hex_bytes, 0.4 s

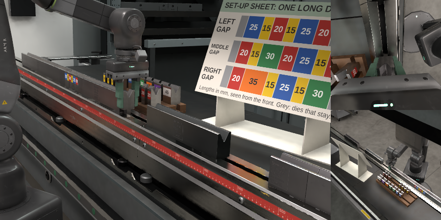R -99 285 1156, 0 100 0, -83 0 -56, 36. Base. Camera 339, 1 25 97, 100 -3 0

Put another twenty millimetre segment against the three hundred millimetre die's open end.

7DF7FF876800800800FF5800800800
